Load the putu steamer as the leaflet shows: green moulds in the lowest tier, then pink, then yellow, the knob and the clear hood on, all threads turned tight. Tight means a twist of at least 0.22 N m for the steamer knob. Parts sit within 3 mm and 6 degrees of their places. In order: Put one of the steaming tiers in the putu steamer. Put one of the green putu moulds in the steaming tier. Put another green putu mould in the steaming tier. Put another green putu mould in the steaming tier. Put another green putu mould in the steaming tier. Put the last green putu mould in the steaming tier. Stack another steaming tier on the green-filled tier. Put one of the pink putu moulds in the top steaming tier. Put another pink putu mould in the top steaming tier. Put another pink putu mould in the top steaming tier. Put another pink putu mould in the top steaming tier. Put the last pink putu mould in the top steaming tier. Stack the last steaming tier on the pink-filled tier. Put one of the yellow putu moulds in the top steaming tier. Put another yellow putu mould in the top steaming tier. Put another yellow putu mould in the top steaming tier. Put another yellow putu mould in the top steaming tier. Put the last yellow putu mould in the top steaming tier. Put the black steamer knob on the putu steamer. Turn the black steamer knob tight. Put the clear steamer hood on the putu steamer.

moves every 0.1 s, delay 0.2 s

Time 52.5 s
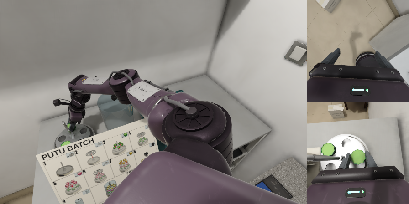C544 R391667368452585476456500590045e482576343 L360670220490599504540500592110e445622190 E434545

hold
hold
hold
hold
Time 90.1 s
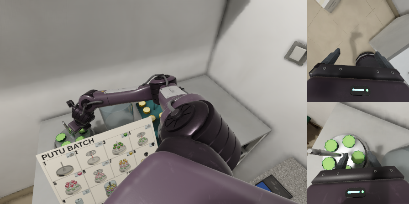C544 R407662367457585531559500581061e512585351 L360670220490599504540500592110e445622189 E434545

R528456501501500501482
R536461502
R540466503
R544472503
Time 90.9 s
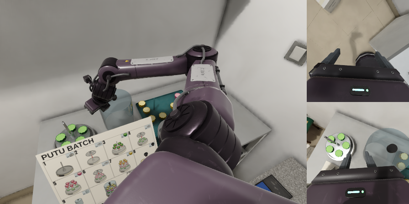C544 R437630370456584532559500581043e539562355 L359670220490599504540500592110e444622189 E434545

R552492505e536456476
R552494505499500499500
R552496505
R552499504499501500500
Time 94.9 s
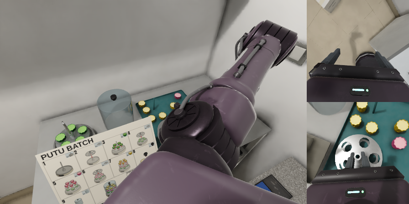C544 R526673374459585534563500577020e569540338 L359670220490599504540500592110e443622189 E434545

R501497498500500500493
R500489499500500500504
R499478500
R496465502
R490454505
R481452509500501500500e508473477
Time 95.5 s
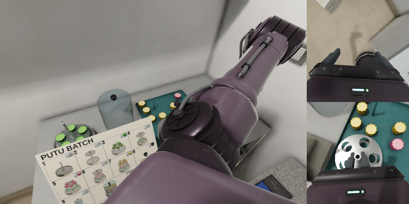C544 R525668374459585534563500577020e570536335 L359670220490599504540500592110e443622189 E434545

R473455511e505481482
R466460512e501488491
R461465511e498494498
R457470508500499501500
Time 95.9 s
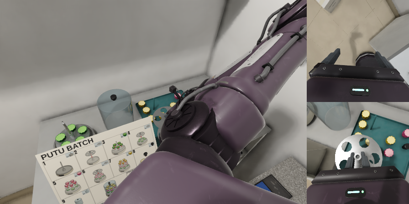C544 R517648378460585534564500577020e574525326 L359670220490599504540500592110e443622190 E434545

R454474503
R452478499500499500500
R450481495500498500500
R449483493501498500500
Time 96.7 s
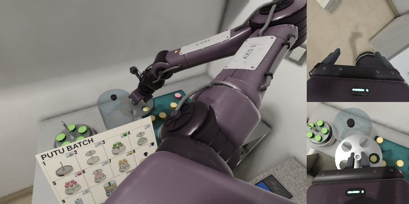C544 R475628379458585533561500579020e567530336 L359670220490599504540500592110e444622190 E434545

R449486489500498500500
R449485488
R449485487501499500500
R450487487501499500500
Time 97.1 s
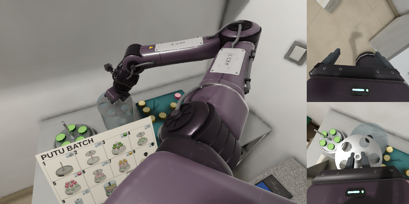C544 R452622375457585531559500581020e555545349 L359670220490599504540500592110e444622189 E434545

R450489486500499500500
R450492483e442529506
R450497480e441518501
R451503479501500501500e443512496
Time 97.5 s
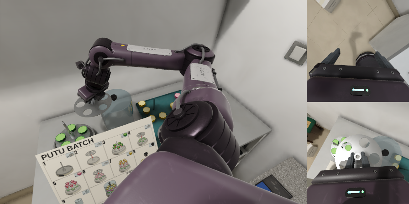C544 R429617370457585530557500582020e532564356 L359670220490599504540500592110e444622189 E434545

R453509478501501501500e449511493
R460519480
R468527484500501500500
R482527490
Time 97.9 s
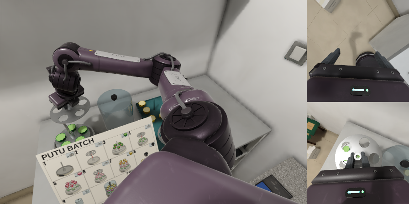C544 R407619362457585531558500582020e509570355 L360670220490599504540500592110e445622189 E434545

R494521496500501501500
R501512499
R503503499
hold
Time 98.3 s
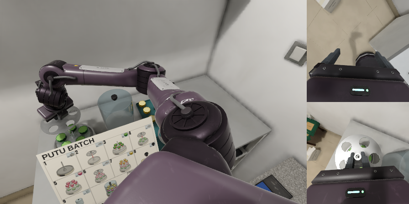C544 R397630357457585531559500581020e500575352 L360670220490599504540500592110e445622190 E434545

hold
hold
hold
hold
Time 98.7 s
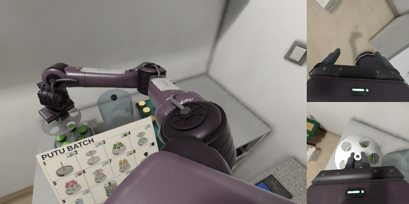C544 R397631357457585531559500581020e500576352 L360670220490599504540500592110e445622190 E434545

hold
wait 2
R500500499500499500500
R499503498501498500500
R500504498
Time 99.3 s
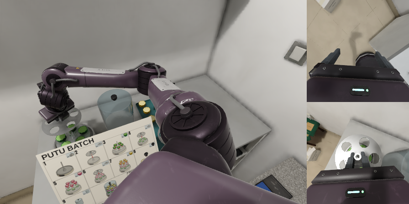C544 R397631357457585531559500581020e501576352 L360670220490599504540500592110e445622190 E434545

R501504498
R501504499
R501504499
R501504499
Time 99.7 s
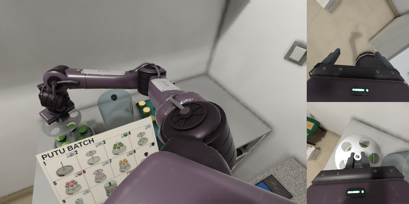C544 R397633357457584531558499582020e501576352 L360670220490599504540500592110e445622190 E434545

R501504499
R501503499
R501503499
R501504498
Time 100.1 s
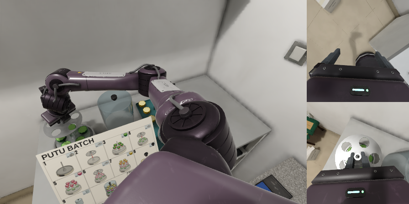C544 R397636357457585531558499582020e501577352 L360670220490599504540500592110e445622190 E434545

R501504498
R501502499
hold
hold
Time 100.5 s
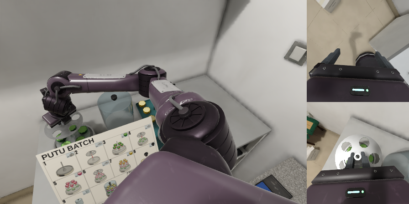C544 R397638357457584531558499582020e501578351 L360670220490599504540500592110e445622190 E434545

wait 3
R502498498
hold
hold
R502506499499500500500
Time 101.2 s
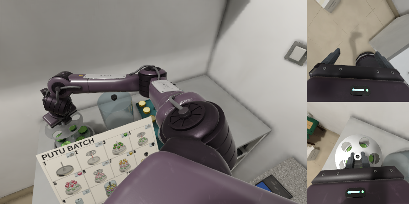C544 R397638357456584531558500582020e502578351 L360670220490599504540500592110e445622190 E434545

R502514499
R502520499
R502522498
R502523498
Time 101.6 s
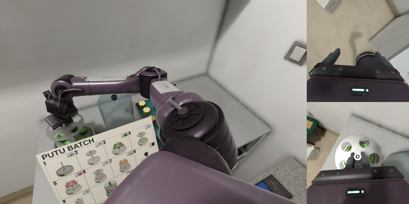C544 R397643357456585530558500582020e502579351 L360670220490599504540500592110e445622190 E434545

R502523498
R502520498
R502515498500500499523
R502508499
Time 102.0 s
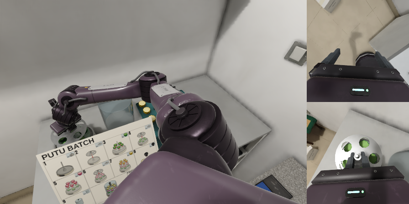C544 R397653357456585530558500582020e503582350 L360670220490599504540500592110e445622189 E434545

hold
hold
hold
hold
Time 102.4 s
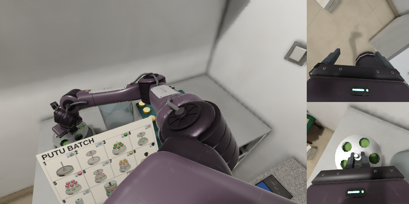C544 R397657357457585530558500582027e502584349 L360670220490599504540500592110e445622190 E434545

R500499499
hold
hold
hold
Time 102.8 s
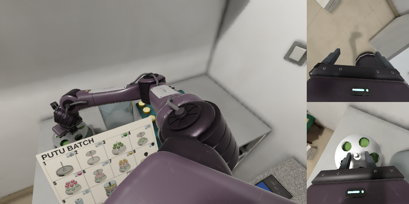C544 R397657357457585530558500582043e502584349 L360670220490599504540500592110e445622190 E434545

R501488499500500500518
R503476499
R508464497
R516457494501500501500
R526457492502500502500
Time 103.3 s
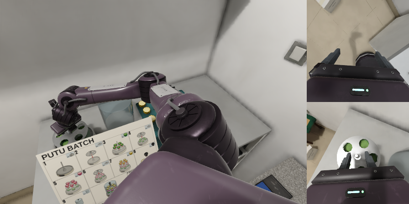C544 R397652357457585530558500582047e502582350 L360670220490599504540500592110e445622190 E434545

R536462492502501502500
R543469496501502502500
R548476501501503502500
R551484506501504501500
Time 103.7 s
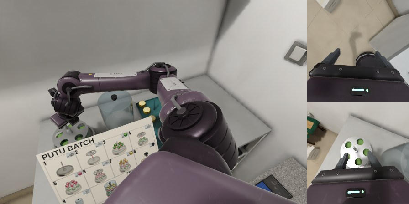C544 R408634355455583533558500581061e512576354 L360670220490599504540500592110e445622190 E434545

R552489511501505501500
R552493515500506500500
R552496518500507500500
R551500520500508499500
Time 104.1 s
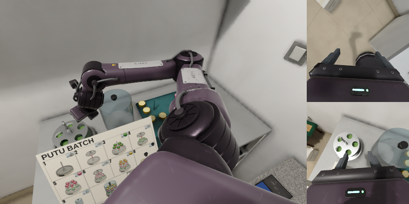C544 R430626358454581537563500578061e532565356 L360670220490599504540500592110e444622190 E434545

R550502521499508499500
R550503521499508499500
R551504521499509499500e530470479
R551506520498509499500
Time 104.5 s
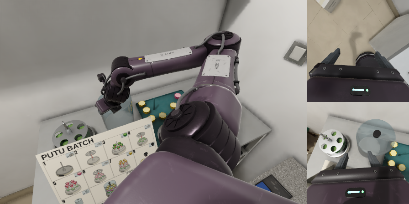C544 R452626367460582541572500570061e552548351 L359670220490599504540500592110e444622189 E434545

R550507520498509498500
R552509517497510498500
R552509514497510498500
R553510510498510498500
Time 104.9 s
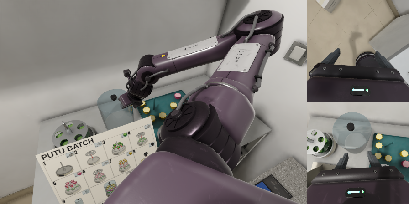C544 R474628377468584544581500559061e564535341 L359670220490599504540500592110e444622190 E434545

R553512505497509498500e512486481
R553513498497509498500
R552514491497509498500
R550516484496508499500
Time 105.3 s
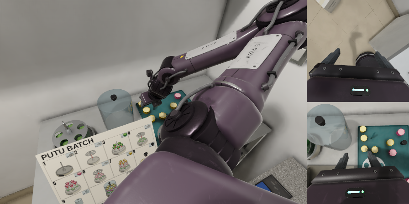C544 R498634382477587544589500546061e570526331 L359670220490599504540500592110e444622189 E434545

R547517479496507499500
R544519474497507498500e505494488
R541521471497506498500e505498491
R539523470496505499500e503500495
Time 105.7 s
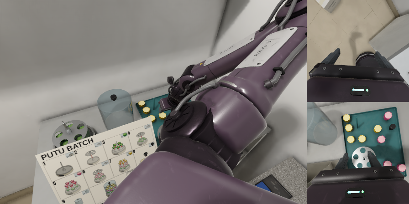C544 R520641376484589542594501535061e573520323 L359670220490599504540500592110e443622190 E434545

R537526468496504499500e502503500
R534530469497503499500e502509506
R531533471497502499500e501516512
R526537475497501499500e500523518
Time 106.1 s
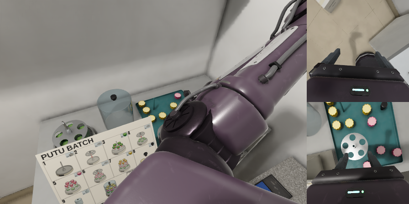C544 R537652363489592538596500527061e575519320 L359670220490599504540500592110e443622190 E434545

R520538480497500499500
R511532488e490525526
R504522495e487518524
R501511497e491511514
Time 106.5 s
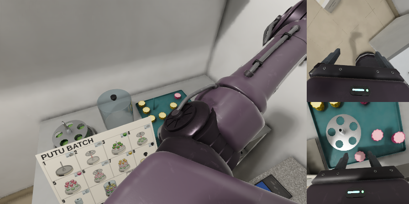C544 R549668353491594534597500525061e574529328 L359670220490599504540500592110e443622190 E434545

R501502498500500500500e496503505
hold
hold
R501507499500501500500e492509510
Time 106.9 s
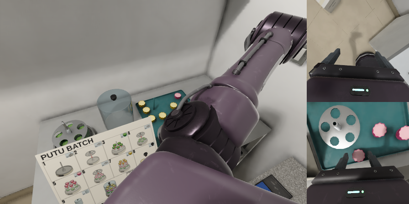C544 R550674351491594533597500525061e571534334 L359670220490599504540500592110e443622189 E434545

R501515499500502500500e485515519
R500517499500502500500e483517520
R500514499500502500500e483517517
R501508498
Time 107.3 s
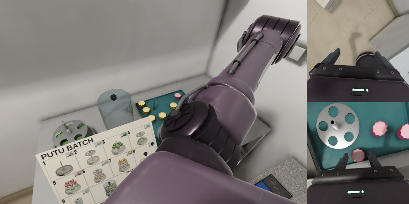C544 R550678352492594533597500524061e567538339 L359670220490599504540500592110e443622190 E434545

hold
hold
R500499498501500500480
hold
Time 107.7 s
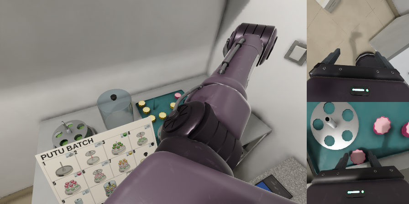C544 R550682351492594533598500522061e563542343 L359670220490599504540500592110e443622189 E434545

hold
hold
hold
hold
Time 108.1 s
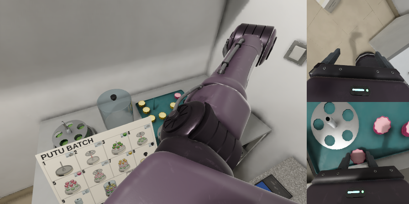C544 R550682351492594534598500522046e563542343 L359670220490599504540500592110e443622190 E434545

R501497499500500500494
R501489499e502489496
R499479500e504477492
R493468507e509466483
R486460516500499500500e510460476
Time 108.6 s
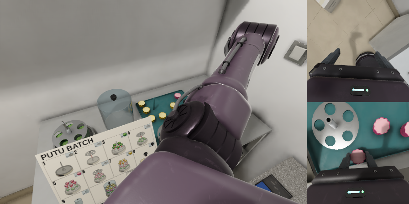C544 R550681351492594534598500522046e563540342 L359670220490599504540500592110e443622190 E434545

R479459522500498500500
R474462526500497501500
R470466527500496500500
R467468527500496500500
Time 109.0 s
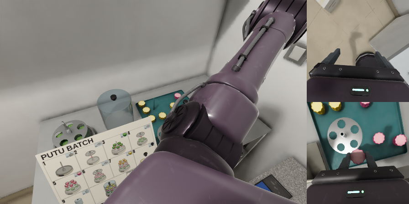C544 R544664358492594534597500524046e566524334 L359670220490599504540500592110e443622190 E434545

R465470526500496500500
R462471524500495500500e500498499
R459473520500494500500e499504504
R456476517500494500500
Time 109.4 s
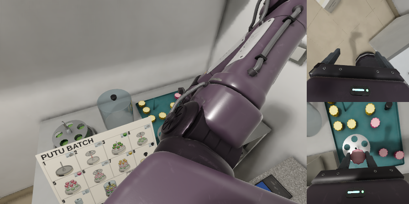C544 R529650370490594533595500530046e566517329 L359670220490599504540500592110e443622189 E434545

R453479512500494500500
R450481507500494500500
R449483502501494501500
R448485498501493501500
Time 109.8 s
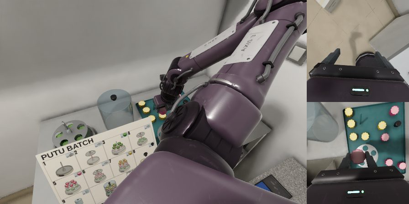C544 R512640378487594532593500537046e565519332 L359670220490599504540500592110e443622189 E434545

R448487493500493500500
R449489489500493500500
R449491486500493500500
R449493484500493500500
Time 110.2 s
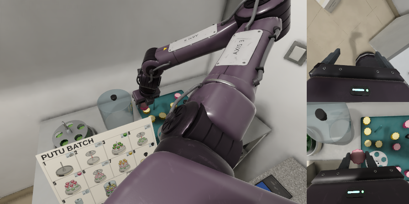C544 R486633378484594530588500548046e559528341 L359670220490599504540500592110e444622189 E434545

R449494483500494500500
R452495482501494500500
R462496484501495500500e465552512
R472498487500496500500e468531506
